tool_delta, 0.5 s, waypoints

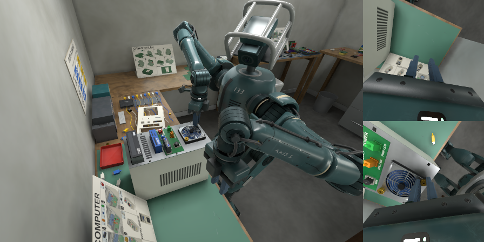R 76 486 637, -1 100 0, 40 0 92, 15. L 112 433 285, 0 100 0, 49 0 -87, 27. Base. Camera 759, 1 60 80, 100 -2 0

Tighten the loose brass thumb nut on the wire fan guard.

R500501500500500505510 L500500500 B500500500
